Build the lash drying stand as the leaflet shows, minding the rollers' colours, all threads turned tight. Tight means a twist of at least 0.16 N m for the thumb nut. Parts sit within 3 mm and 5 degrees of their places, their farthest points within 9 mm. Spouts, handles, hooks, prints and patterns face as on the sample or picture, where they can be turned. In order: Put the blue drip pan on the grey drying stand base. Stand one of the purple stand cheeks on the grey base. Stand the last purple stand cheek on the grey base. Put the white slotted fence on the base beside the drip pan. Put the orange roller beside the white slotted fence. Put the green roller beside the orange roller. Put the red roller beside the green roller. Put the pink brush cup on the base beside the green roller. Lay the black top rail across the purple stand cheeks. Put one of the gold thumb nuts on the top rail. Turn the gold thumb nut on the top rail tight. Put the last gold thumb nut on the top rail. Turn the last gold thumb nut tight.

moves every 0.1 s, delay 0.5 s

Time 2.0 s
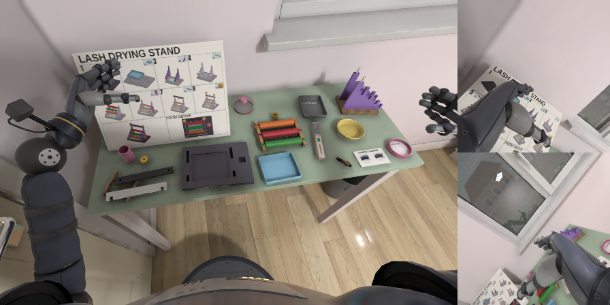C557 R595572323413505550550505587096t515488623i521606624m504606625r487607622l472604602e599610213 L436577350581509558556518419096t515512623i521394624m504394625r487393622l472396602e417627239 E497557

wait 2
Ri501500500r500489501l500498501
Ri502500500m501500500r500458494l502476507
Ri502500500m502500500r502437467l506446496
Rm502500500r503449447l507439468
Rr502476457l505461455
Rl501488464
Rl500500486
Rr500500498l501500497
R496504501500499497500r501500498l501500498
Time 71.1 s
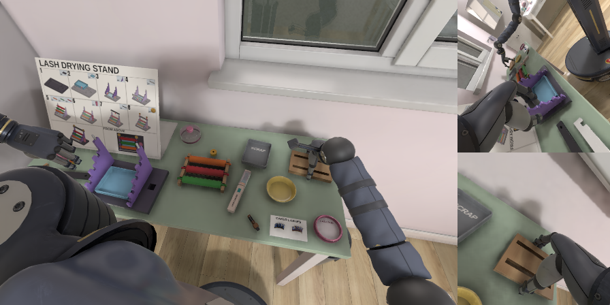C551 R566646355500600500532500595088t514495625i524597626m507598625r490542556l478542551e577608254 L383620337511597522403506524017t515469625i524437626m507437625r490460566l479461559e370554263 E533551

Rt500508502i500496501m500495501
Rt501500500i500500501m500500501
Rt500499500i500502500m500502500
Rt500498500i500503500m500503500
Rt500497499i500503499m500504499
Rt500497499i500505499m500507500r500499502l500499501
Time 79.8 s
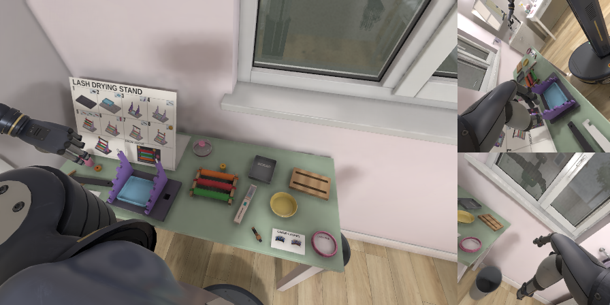C551 R609616258507594534520466592096t515488623i524605625m507607626r490540565l479539560e587583141 L388620342512597522404505528017t515469625i524437626m507437625r490460566l479461559e370554268 E533551

R500499502 L517500513501504500500 B500500521
L518500513501504499500 B500500521
R499500501 L519499512500504499500 B500500522
R499500501 L520499513500504500500 B500500523
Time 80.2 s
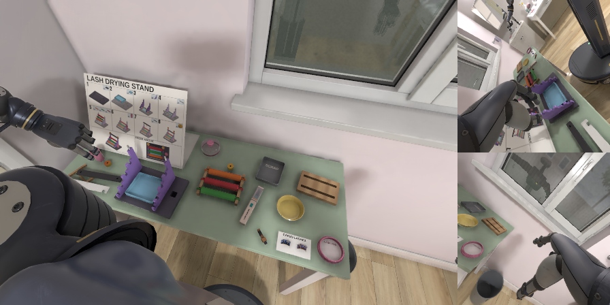C551 R609616258507594534519466592096t515488623i524605625m507607626r490540565l479539560e588583141 L393620346513597521405505532017t515469625i524437626m507437625r490460566l479461559e370554273 E533551

R499500502 L521500513500504500500 B500500523
L522500513500504500500 B500500523
L522500513500505500500 B500500524
R500500501500499500500 L523500512500505500500 B500500525
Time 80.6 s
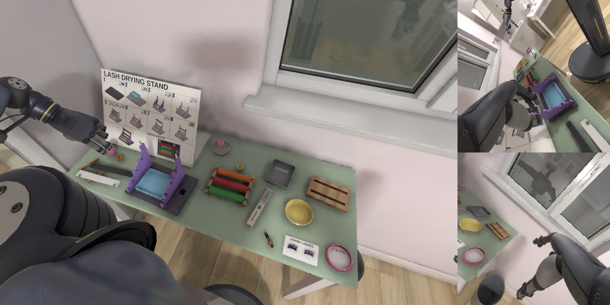C551 R609616259507594534518466592096t515488623i524605625m507607626r490540565l479539560e589582142 L401620352514597521408506538017t515469625i524437626m507437625r490460566l479461559e371554280 E533551

L523500512500505500500 B500500524
L524500512500505500500 B500500524
L525500512500505500500 B500500524
L525499511500505500500 B500500525
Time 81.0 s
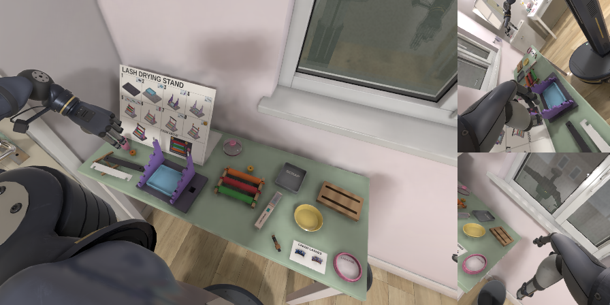C551 R609616260507594534518466592096t515488623i524605625m507607626r490540565l479539560e590583142 L410620358516597520410506544017t515469625i524437626m507437625r490460566l479461559e373554288 E533551

L524499511500505500500 B500500524
L524500511500505500500 B500500523
R500500499 L525500510501505500500 B500500523
L525500509501504500500 B500500523
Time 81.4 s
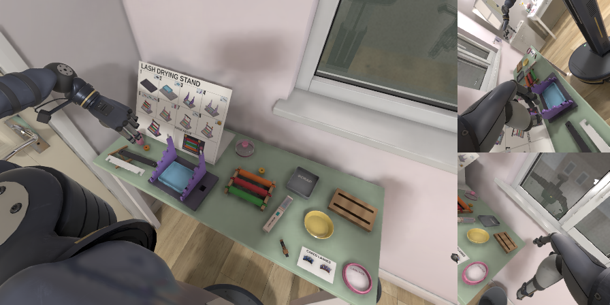C551 R608616260506594534517466592096t515488623i524605625m507607626r490540565l479539560e590582143 L421620363517597518414506551017t515469625i524437626m507437625r490460566l479461559e376553297 E533551

L524499508500504499500 B500500522
R501500499 L524499508500505499500 B500500521
R501500498500501500500 L524500507500505500500 B500500521
L523500507500504500500 B500500520
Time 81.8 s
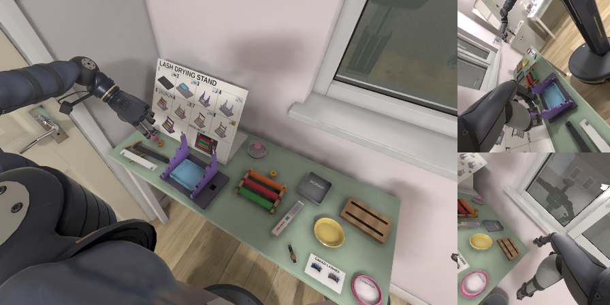C551 R608616260506594534517466592096t515488623i524605625m507607626r490540565l479539560e590582143 L432620368518597517418506557017t515469625i524437626m507437625r490460566l479461559e380552307 E533551

R500500499 L522500506500504500500 B500500519
R500500498 L522500505500504500500 B500500518
R501500498 L521500505500504500500 B500500517
R501499498 L520499505500504500500e513496514 B500500516
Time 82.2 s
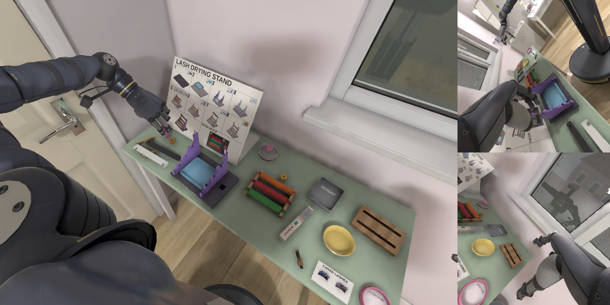C551 R609616260506594534517466592096t515488623i524605625m507607626r490540565l479539560e590582142 L443620372520597516422506563017t515469625i524437626m507437625r490460566l479461559e386551315 E533551

R501499498500501500500 L519499504500503500500e512496513 B500500515
R500500498 L517500503501503500500e510498510 B500500514
R500500498 L516500502500503500500e510500509 B500500512
R501500497 L515500503500503500500e510499509 B500500511
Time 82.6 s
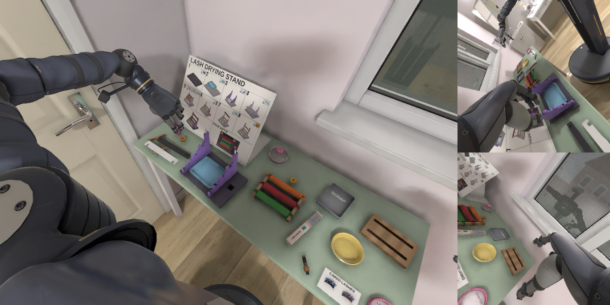C551 R609616259507594534518466592096t515488623i524605625m507607626r490540565l479539560e589583142 L453620374521597514427506568017t515469625i524437626m507437625r490460566l479461559e392550322 E533551

R501500497500501500500 L514500503500503500500e510499508 B500500509
R501500497 L512500502e508499507 B500500508
R501500497 L510500501500502500500e507499506 B500500507
L509500501e506500504 B500500506
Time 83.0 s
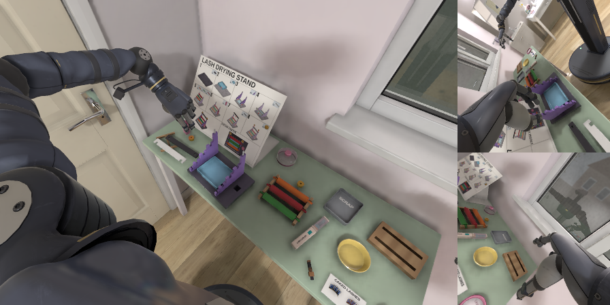C551 R609616258507594534519466592096t515488623i524605625m507607626r490540565l479539560e588583141 L461620376521597513430505572017t515469625i524437626m507437625r490460566l479461559e397550327 E533551

R500500498500501500500 L507500501500501500500e505500503 B500500504
R501500497 L507500501500501500500e506500503
R501500496500501500500 L506500500e504499502
R501500497 L504500500500501500500e502500502
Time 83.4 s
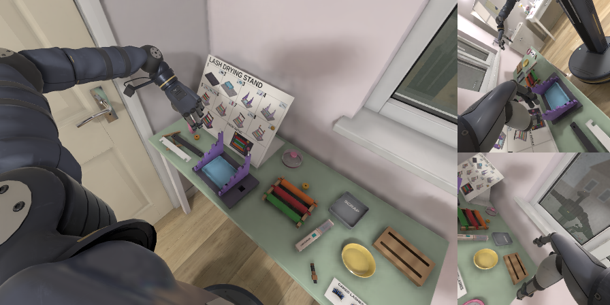C551 R609616257507594534520466592096t515488623i524605625m507607626r490540565l479539560e587583140 L467620377522597512433506574017t515469625i524437626m507437625r490460566l479461559e402549331 E533551

L502499500e502500501
R500500499 L501500500e502500501
Le500499500
hold
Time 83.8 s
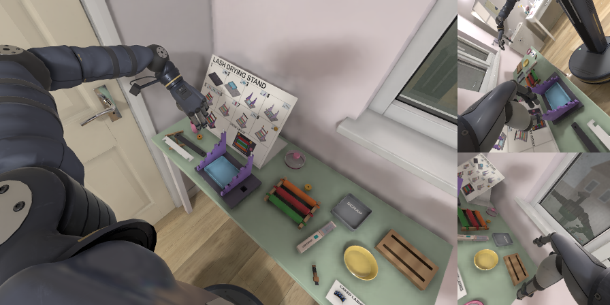C551 R610616256508594533520466592096t515488623i524605625m507607626r490540565l479539560e586583140 L471620378522597512435506576017t515469625i524437626m507437625r490460566l479461559e404549333 E533551

hold
hold
hold
Re500500500 Le498508498
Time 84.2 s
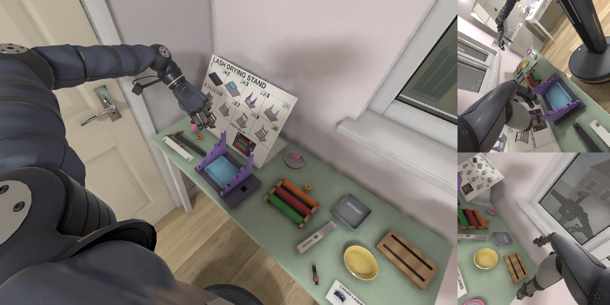C551 R610616255508594533521466592096t515488623i524605625m507607626r490540565l479539560e585582139 L472620378522597512435506576017t515469625i524437626m507437625r490460566l479461559e405549334 E533551

Le497514497
Le497514497
Le498512498
Le498513497
Le498513497
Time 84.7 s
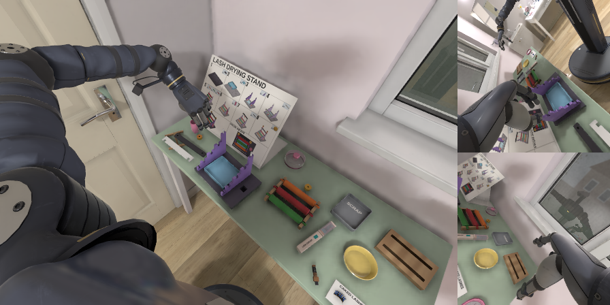C551 R610617255508594533521466592096t515488623i524605625m507607626r490540565l479539560e584582139 L472620378522597512435506576017t515469625i524437626m507437625r490460566l479461559e405549334 E533551

Le500512499
Le499513497
Le500513498
Le500515497
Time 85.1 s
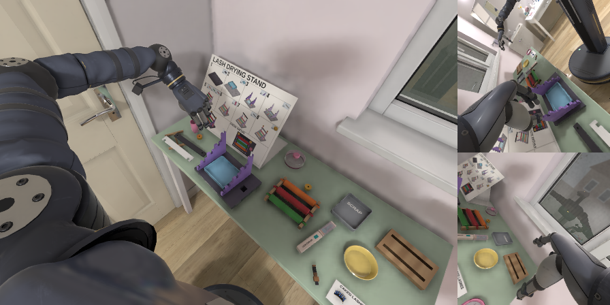C551 R610616255508594533521466592096t515488623i524605625m507607626r490540565l479539560e585582139 L472620378522597512435506576017t515469625i524437626m507437625r490460566l479461559e404554333 E533551

Le501514498
Le501514497
Le502515497
Le503515498
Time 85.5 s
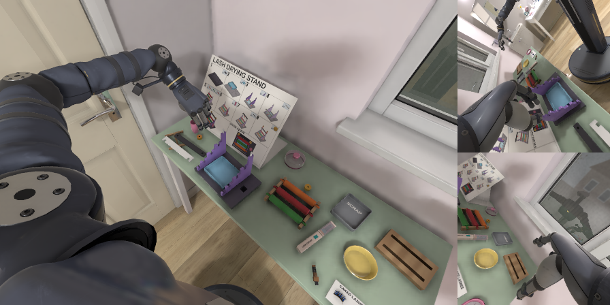C551 R610617255508594533521466592096t515488623i524605625m507607626r490540565l479539560e584582139 L472620378522597512435506576017t515469625i524437626m507437625r490460566l479461559e403561332 E533551

Le503516497
Le505519497
Le506520497
Le508521497
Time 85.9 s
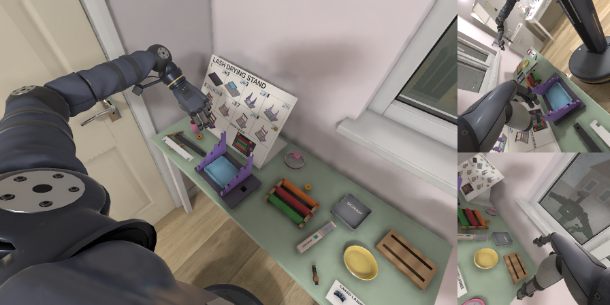C551 R610617255508594533521466592096t515488623i524605625m507607626r490540565l479539560e585582139 L472620378522597512435506576017t515469625i524437626m507437625r490460566l479461559e404567330 E533551

Le509522496
Le511522496
Le511519497
hold
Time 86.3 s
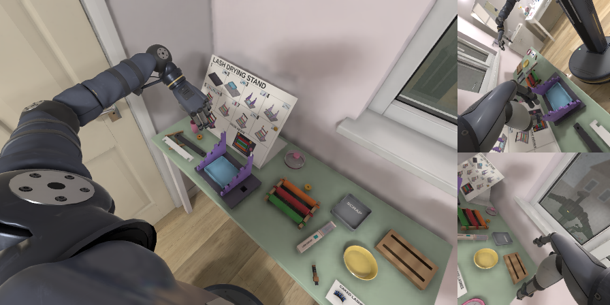C551 R610617255508594533521466592096t515488623i524605625m507607626r490540565l479539560e584582139 L472620378522597512435506576017t515469625i524437626m507437625r490460566l479461559e405574329 E533551

hold
hold
L495504503499494500500t500506500i500494500m500494500
L489509506498487499500t500507500i500493500m500493500
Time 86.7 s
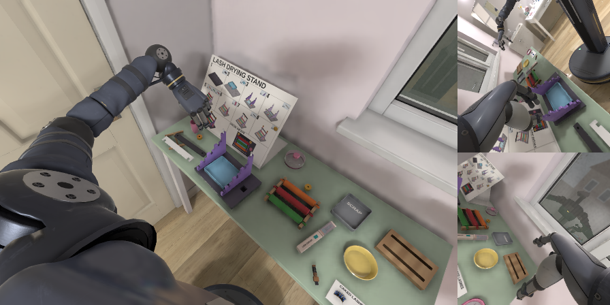C551 R610617255508594533521466592096t515488623i524605625m507607626r490540565l479539560e585582139 L472620378522597512435506576017t515469625i524437626m507437625r490460566l479461559e409584327 E533551

L484513509498481499500
L480516511497477499500
L478518512497475499500
L479518512497474499500
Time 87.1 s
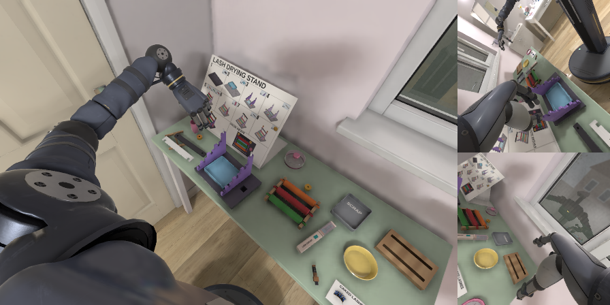C551 R610617255508594533521466592096t515488623i524605625m507607626r490540565l479539560e584582139 L472621378522597512435506575018t515469625i524437626m507436625r490460566l479461559e411586327 E533551

L479518512497474499500t500501500
L479518513497474499500
L479518513497475499500
L479518512497475499500
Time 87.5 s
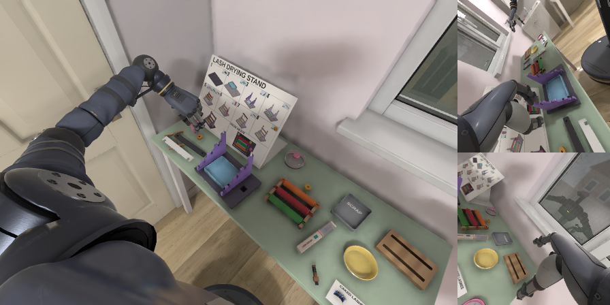C551 R610617255508594533521466592096t515488623i524605625m507607626r490540565l479539560e585582139 L464627382519597514415510552031t515476625i524430626m507430625r490460566l479461559e405587322 E533551

L479519512497474499500
L479519512497474499500
L479518513497475499500
L479518513497475499500
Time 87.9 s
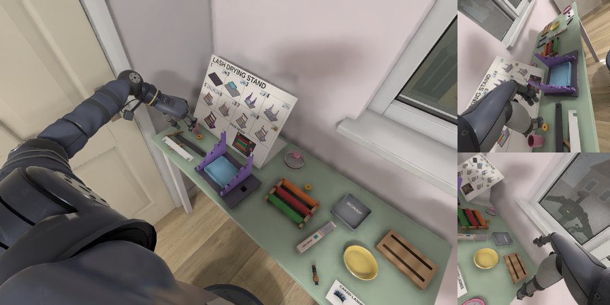C551 R610617255508594533521466592096t515488623i524605625m507607626r490540565l479539560e585582139 L454635388515598516402513514032t515477625i524430626m507430625r490460566l479461559e398587315 E533551

L479518513497475499500
L480518512497474499500
L480521512497474499500
L481523512497476499500
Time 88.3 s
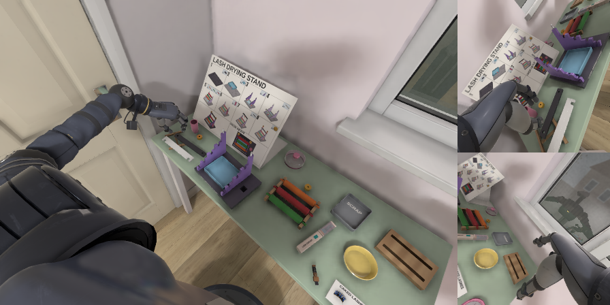C551 R610617255508594533521466592096t515488623i524605625m507607626r490540565l479539560e585582139 L446642393511598515403514479032t515477625i524430626m507430625r490460566l479461559e394589309 E533551

L487522508498484499500
L494518504499493500500
L498511501
L500504500500499500500
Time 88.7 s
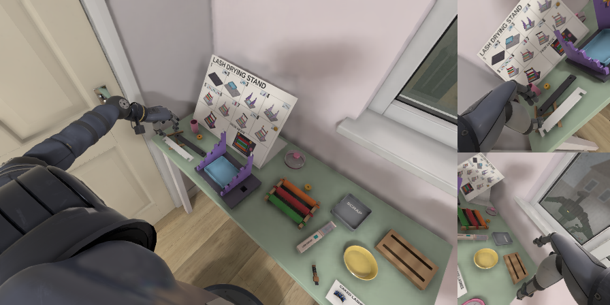C551 R610617255508594533521466592096t515488623i524605625m507607626r490540565l479539560e585582139 L435652399507599514422514439032t515477625i524430626m507430625r490460566l479461559e393591306 E533551

hold
hold
hold
L499505500
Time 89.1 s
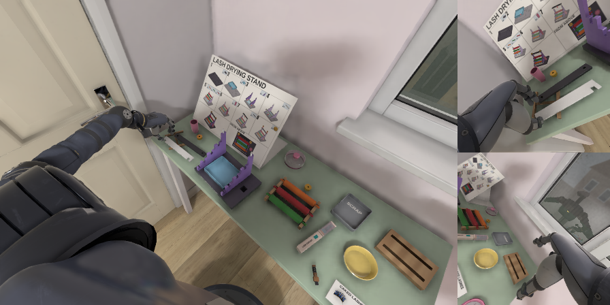C551 R610617255508594533521466592096t515488623i524605625m507607626r490540565l479539560e585582139 L431660402505599512436512424032t515477625i524430626m507430625r490460566l479461559e395594305 E533551

L499510499
L500514499
L500514499
L500511500500499501500
L500508500
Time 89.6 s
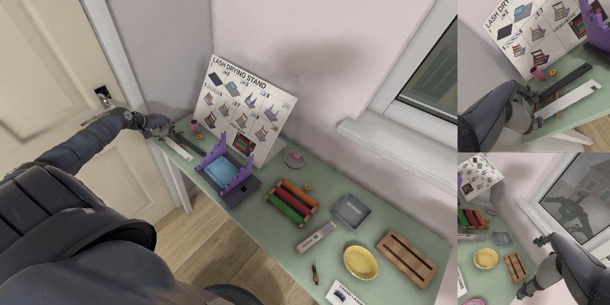C551 R610617255508594533521466592096t515488623i524605625m507607626r490540565l479539560e585582139 L431661402505599512436512424032t515477625i524430626m507430625r490460566l479461559e395595305 E533551

L500504499500500500500
hold
hold
hold
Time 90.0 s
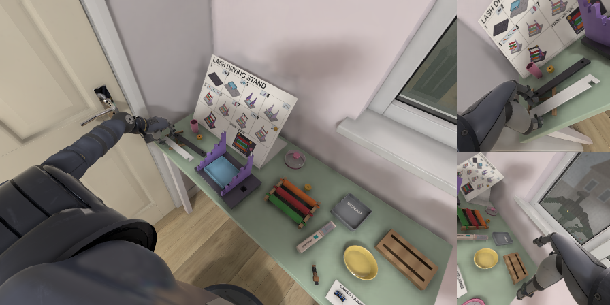C551 R610617255508594533521466592096t515488623i524605625m507607626r490540565l479539560e585582139 L430666402505599512436512424032t515477625i524430626m507430625r490460566l479461559e398598305 E533551

Lt500494500i500506500m500505500
hold
Lt500494500i500506500m500505500
Lt500499500i500501500m500505500
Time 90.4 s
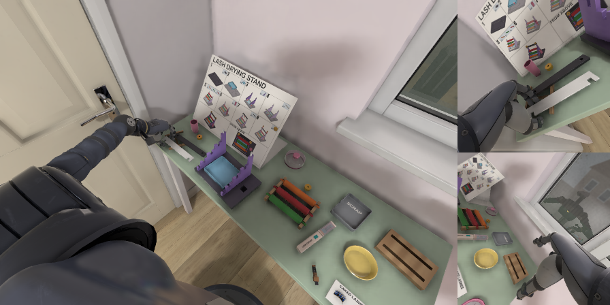C551 R610617255508594533521466592096t515488623i524605625m507607626r490540565l479539560e585582139 L430668402505599512437512423032t515477625i524430626m507430625r490460566l479461559e399599305 E533551

Lt500495499i499503499m499502499
Lt501490497i499505498m499503498r500500498l500500498
Lt501488496i499506498r500500497
Lt501489497m500503499l501500497
Li499507499m500505499r500500497
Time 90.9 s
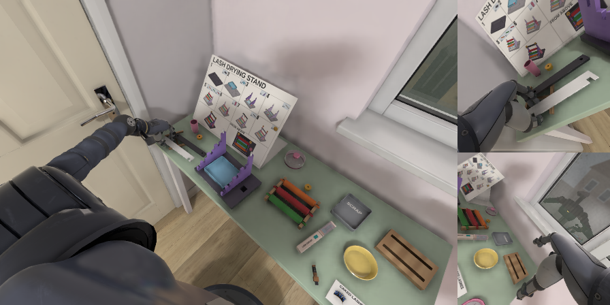C551 R610617255508594533521466592096t515488623i524605625m507607626r490540565l479539560e585582139 L430668402505599512437512423024t515473625i524434626m507434625r490460566l479461559e399599305 E533551

Lr500500497l501499498
Ll500500498
Lr500500497l500500498
hold
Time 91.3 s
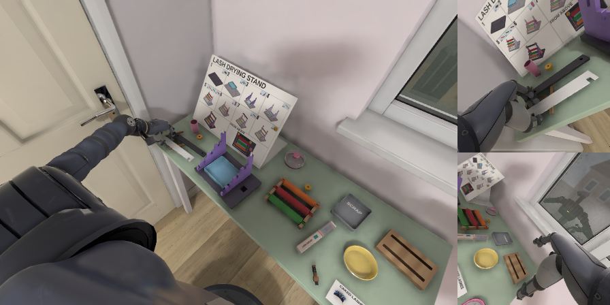C551 R610617255508594533521466592096t515488623i524605625m507607626r490540565l479539560e585582139 L430668402505599512437512423022t515472624i524435625m506435625r490460564l479461558e399599305 E533551

L500498500r500499497l500499498
L500494500
L500489500
L500485500r499499498l500499499
L500486500
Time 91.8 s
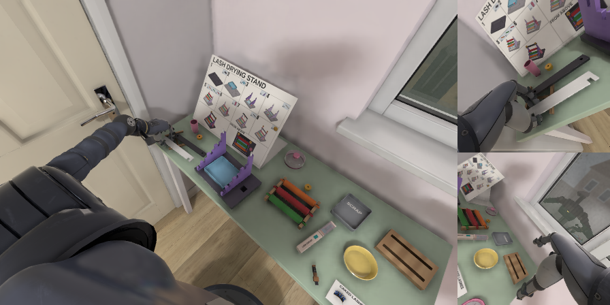C551 R610617255508594533521466592096t515488623i524605625m507607626r490540565l479539560e585582139 L430668402505599512437512423022t515472624i524435626m506435625r490460560l479461554e399599305 E533551

L500488500
L500493500
hold
hold
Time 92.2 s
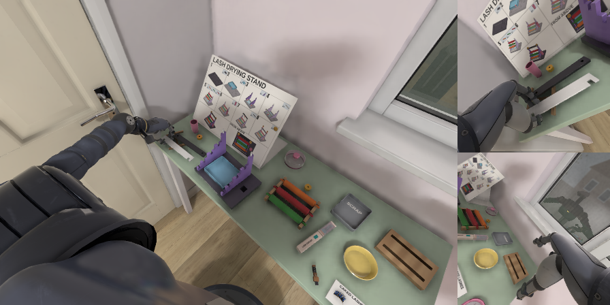C551 R610617255508594533521466592096t515488623i524605625m507607626r490540565l479539560e585582139 L430666402505599512437512423022t515472624i524435626m506435625r490459558l479460552e397597305 E533551

hold
L506492497503501497500
L514484493506502493500
L520477489508503490500
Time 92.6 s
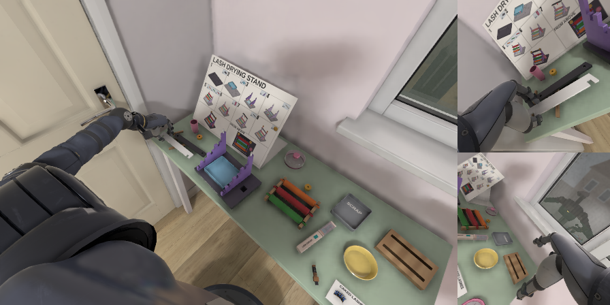C551 R610617255508594533521466592096t515488623i524605625m507607626r490540565l479539560e585582139 L430661402505599512437512423022t515472624i524435626m506435625r490458556l478459551e395595305 E533551

L525472487510503487500e492506477
L527471486511504486500
L527473486512504486500
L528477486512503486500
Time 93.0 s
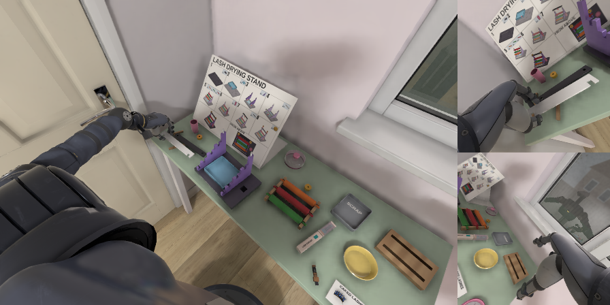C551 R610617255508594533521466592096t515488623i524605625m507607626r490540565l479539560e585582139 L432658401508599515436516425022t515472624i524435626m506435625r490458556l478459551e394595304 E533551

L528482487512503486500
L527486487512504486500
L528489487511504486500
L528493487511504486500
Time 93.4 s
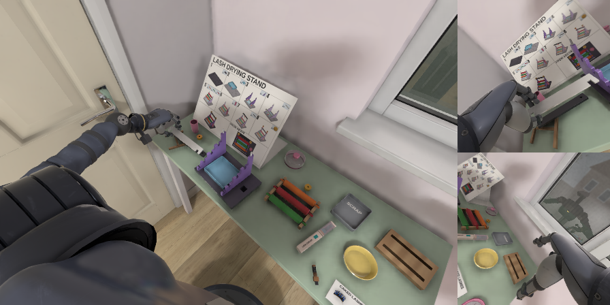C551 R610617255508594533521466592096t515488623i524605625m507607626r490540565l479539560e585582139 L444646396527592529438540432022t515472624i524435626m506435625r490458556l478459551e391597295 E533551

L528495488512504486500
L528498488512504486500
L528501487512504486500
L528502487511504486500e541517492
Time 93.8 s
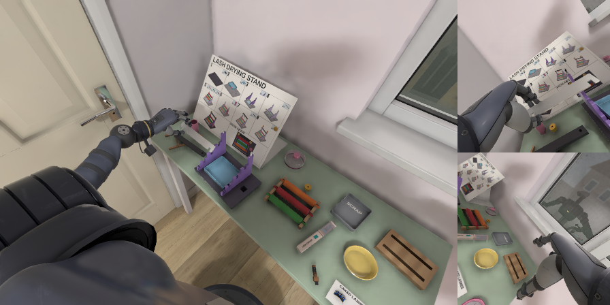C551 R610617255508594533521466592096t515488623i524605625m507607626r490540565l479539560e585582139 L457638391547577543446563445022t515472624i524435626m506435625r490458556l478459551e399610284 E533551

L529502488511504486500e538513496
L528502488512503486500
L527504489511503487500
L522511491509503490500
